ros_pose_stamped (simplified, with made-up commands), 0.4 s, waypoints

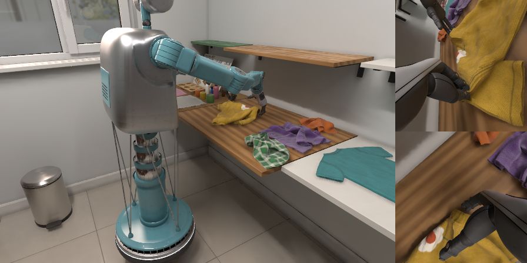R 664 -58 859, 18 77 -61, 34 -63 -69, 96, tips 15 -12 123, 21 105 124, 4 106 125. L 663 176 834, 29 9 -95, -31 95 0, 0, tips 15 -40 125, 22 -52 126, 7 -51 126. Base. Camera -313 -1118 1328, 44 80 -41, 87 -49 -2
right_pose: {position: {x: 0.6643, y: -0.0583, z: 0.8588}, orientation: {x: -0.890, y: -0.120, z: -0.155, w: 0.411}}
right_gripper: {position: 0.0960}
right_thumb: {thumb_x: 0.0153, thumb_y: -0.0118, thumb_z: 0.1231}
right_index: {index_x: 0.0210, index_y: 0.1055, index_z: 0.1243}
right_middle: {middle_x: 0.0039, middle_y: 0.1062, middle_z: 0.1255}
left_pose: {position: {x: 0.6631, y: 0.1765, z: 0.8338}, orientation: {x: -0.156, y: 0.975, z: 0.023, w: 0.154}}
left_gripper: {position: 0.0000}
left_thumb: {thumb_x: 0.0151, thumb_y: -0.0397, thumb_z: 0.1253}
left_index: {index_x: 0.0221, index_y: -0.0523, index_z: 0.1260}
left_middle: {middle_x: 0.0065, middle_y: -0.0515, middle_z: 0.1260}
base: {forward: 0.0000, left: 0.0000, turn_left: 0.000}

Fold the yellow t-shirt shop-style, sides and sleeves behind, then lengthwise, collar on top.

right_pose: {position: {x: 0.6633, y: -0.0743, z: 0.8643}, orientation: {x: -0.905, y: -0.164, z: -0.140, w: 0.367}}
right_thumb: {thumb_x: 0.0154, thumb_y: -0.0115, thumb_z: 0.1234}
right_index: {index_x: 0.0208, index_y: 0.1055, index_z: 0.1243}
left_pose: {position: {x: 0.6629, y: 0.1765, z: 0.8337}, orientation: {x: -0.156, y: 0.975, z: 0.023, w: 0.154}}
left_thumb: {thumb_x: 0.0201, thumb_y: -0.0809, thumb_z: 0.1027}
left_index: {index_x: 0.0181, index_y: -0.0257, index_z: 0.1121}
left_middle: {middle_x: 0.0047, middle_y: -0.0371, middle_z: 0.1174}
base: {forward: -0.0003, left: 0.0000, turn_left: 0.000}
